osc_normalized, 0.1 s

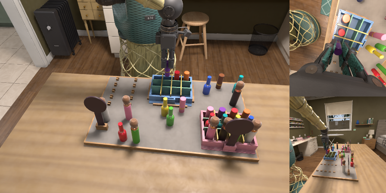R 611 12 149, 1 0 -100, 96 -27 1, 19. Camera 1295 -151 679, -69 6 -72, 13 99 -5

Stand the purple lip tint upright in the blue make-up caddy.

[0.003, 0.002, -0.044, 0.000, 0.000, 0.000, 0.72]
